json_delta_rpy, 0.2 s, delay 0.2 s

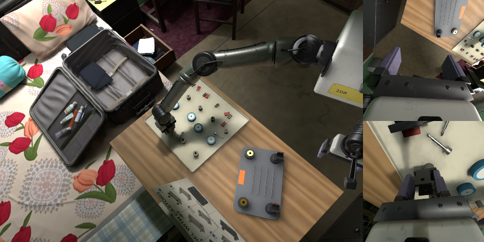R 387 -724 53, 0 0 -100, -94 34 0, 43. L 369 -18 465, 0 0 -100, 0 -100 0, 94. Base. Camera 753 -222 1299, -31 -33 -89, -48 87 -15

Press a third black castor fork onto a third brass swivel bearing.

{"right": {"position": {"x": 0.3, "y": -0.5, "z": -0.4}, "grip": 0.04}}
